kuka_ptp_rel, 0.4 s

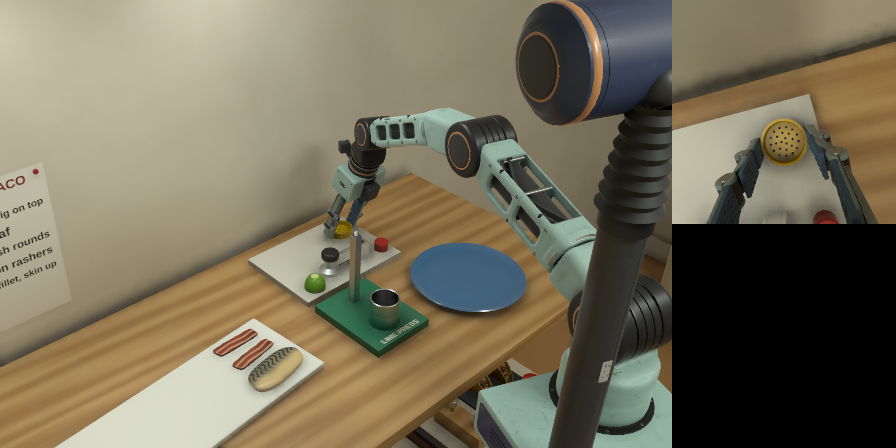R joints -8 68 2 48 5 45 -18, 787 134 40, 31 13 -94, 40 -92 0, 57. Torso joints 407. Base. Camera -643 655 1025, 79 -28 -54, -33 -94 1

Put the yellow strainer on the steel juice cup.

PTP_REL {A1 0.68, A2 -9.10, A3 0.25, A4 8.50, A5 -0.03, A6 0.62, A7 -0.25}
GRIP(47.0)
